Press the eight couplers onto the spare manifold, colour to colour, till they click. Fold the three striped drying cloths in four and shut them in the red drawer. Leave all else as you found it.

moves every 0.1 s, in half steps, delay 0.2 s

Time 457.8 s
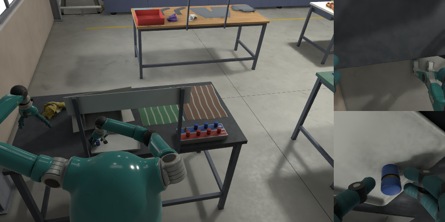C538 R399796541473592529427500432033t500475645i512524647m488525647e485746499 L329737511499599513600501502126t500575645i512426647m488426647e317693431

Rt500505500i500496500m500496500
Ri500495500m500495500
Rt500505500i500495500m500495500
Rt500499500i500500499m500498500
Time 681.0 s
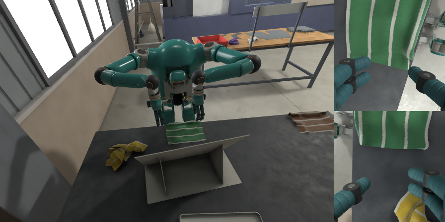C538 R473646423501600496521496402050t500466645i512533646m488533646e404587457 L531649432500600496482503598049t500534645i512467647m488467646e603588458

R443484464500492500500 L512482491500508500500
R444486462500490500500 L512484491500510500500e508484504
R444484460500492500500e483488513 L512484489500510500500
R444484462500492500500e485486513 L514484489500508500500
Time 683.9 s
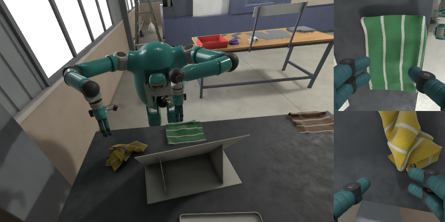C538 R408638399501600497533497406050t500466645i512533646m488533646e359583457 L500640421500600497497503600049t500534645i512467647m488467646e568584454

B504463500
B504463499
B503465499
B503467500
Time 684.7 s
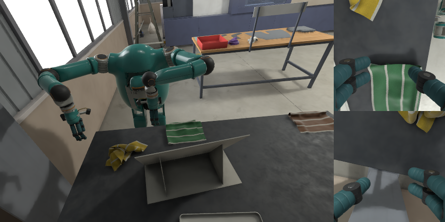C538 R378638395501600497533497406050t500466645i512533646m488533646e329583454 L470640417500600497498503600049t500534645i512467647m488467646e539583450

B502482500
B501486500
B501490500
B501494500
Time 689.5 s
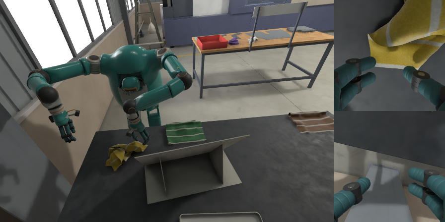C538 R368638394501600497533497406050t500466645i512533646m488533646e319583452 L449669405503600499410503542035t500527646i512474647m488474646e512600441

hold
hold
L500500500
hold
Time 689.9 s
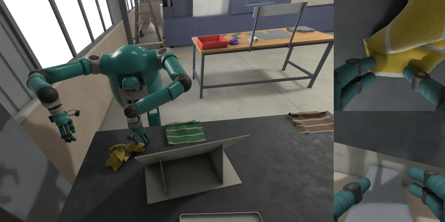C538 R368638394501600497533497406050t500466645i512533646m488533646e319583452 L449673405503600499410503542035t500527646i512474647m488474646e512601441

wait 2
L500502502
L500504500
L500506500
L500508500
hold
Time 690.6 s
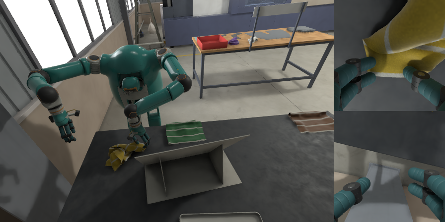C538 R368637394501600497533497406050t500466645i512533646m488533646e319583452 L449673405503600498410503542035t500527645i512474647m488474646e512602441

Lt500501500
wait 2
Lt500496501i500505500m500504501
hold
Li500505500m500505500
L502506500t500495500i500505500m500506500
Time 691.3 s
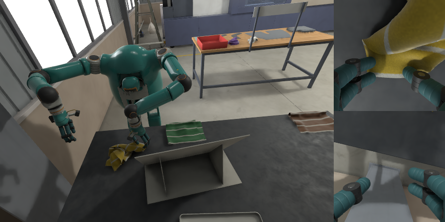C538 R368638394501600497533497406050t500466645i512533646m488533646e319583452 L449673405503600498410503542032t500525645i512476647m488476647e512602441

Lt500495500i500505500m500506500
Lt500495500i500505500m500505500
Lt500495500i500505500m500506500
Lt500495500i500505500m500506500
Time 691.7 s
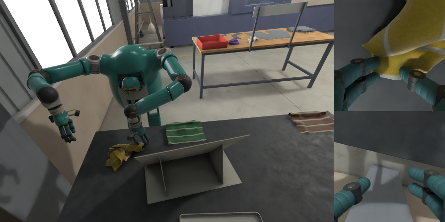C538 R368638394501600497533497406050t500466645i512533646m488533646e319583452 L449673405502600498410503542021t500520645i512482647m488482647e512602441

Lt500496500i500505500m500506500
Lt500496500i500505500m500506500
Lt500496501i500505500m500506500
Lt500496501i500505500m500506500
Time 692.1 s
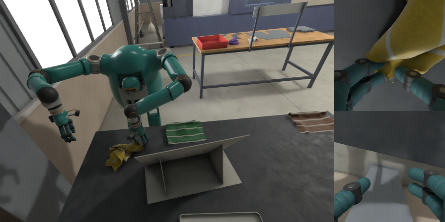C538 R368638394501600497533497406050t500466645i512533646m488533646e319583452 L449673405503600498409503542010t500514645i512487647m488488647e512602441

Lt500496500i500505500m500506499
Lt500495500i500505500m500507499
Lt500495500i500505500m500506500
Lt500496500i500505500m500505500
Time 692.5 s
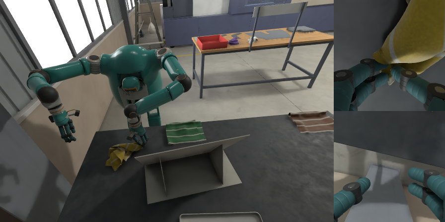C538 R368638394501600497533497406050t500466645i512533646m488533646e319583452 L449673405503600498410503542000t500510645i512492647m488494647e512602441

Lt500501500i500506500
Lt500496498i500503498m500505498
Lt500492497i500505497m500507497
Lt500490496i500505497m500507496
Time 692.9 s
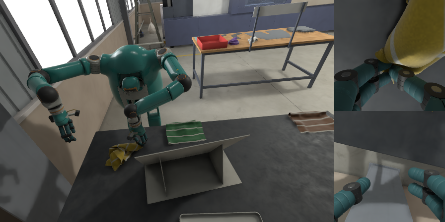C538 R368638394501600497533497406050t500466645i512533646m488533646e319583452 L449673405503600498409503542000t500509646i512496648m488496648e512602441

Lt500488495i500506497m500510495
Lt500481490i500513494m500517492
Lt500473483i500519489m500524487
Lt500474483m500524486
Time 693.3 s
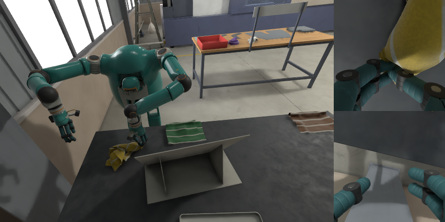C538 R368638394501600497533497406050t500466645i512533646m488533646e319583452 L449673405503600498410503542000t500506645i512500645m488497647e512602441

Lm500519488
hold
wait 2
L502496500
L502490502
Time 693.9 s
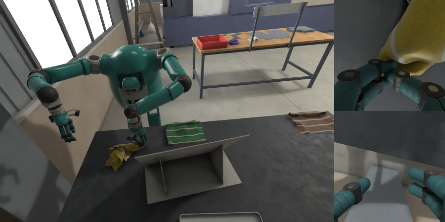C538 R368637394501600497533497406050t500466645i512533646m488533646e319583452 L449674405503600498410503542000t500501643i512501645m488502645e512602441

L502480502500502500500
L502472502i500517490
L504466502500504500500t500480486
L508468504500508498500m500515490
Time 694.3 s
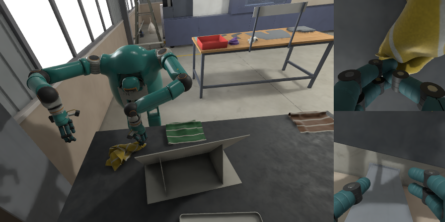C538 R368637394501600497533497406050t500466645i512533646m488533646e319583452 L449670405503600498410503543000t500499642i512502644m488505644e513600441

L510470506500510500500
L508470508500512500500
L510470508500512500500t500502501i500498501m500495501
L510470506500510500500
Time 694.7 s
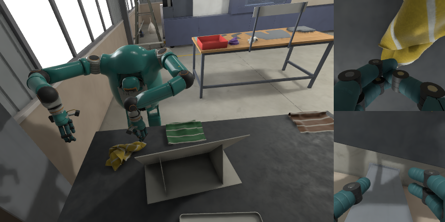C538 R368637394501600497533497406050t500466645i512533646m488533646e319583452 L451663407503600498413504549000t500499642i512502644m488505643e515596442

L508476506500508500500t500499500i500500499m500497501
L506482504500506500500t500491495i500507496m500505497
Lt500490494i500509495m500506496
L500498500t500491495i500508496m500505497
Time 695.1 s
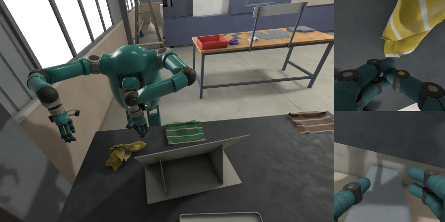C538 R368637394501600497533497406050t500466645i512533646m488533646e319583452 L453657408503600497416504555000t500500643i512499645m488502644e518593443

Lt500489494i500510495m500507496
Lt500487492i500511494m500509495
Lt500489493i500511495m500508496
Lt500490495i500509496m500507497
Lt500490494m500507496
Lt500493496i500507497m500504498
Lt500497498i500504498m500501499
Lt500496498m500502499
Lt500494497i500506497m500503498
Lt500493496i500507497m500504498
hold
Lt500494497i500506497
hold
Lm500503498
Lt500495498i500505498m500502499
Lm500503499
Lt500496498m500502499
Lt500501500i500501500m500499501
Lt500503501i500499500m500497501
Lt500501501i500501500m500498501
Lt500498499i500503498m500500499
Lt500497498i500504498m500501499
Lt500502501i500501500m500498501
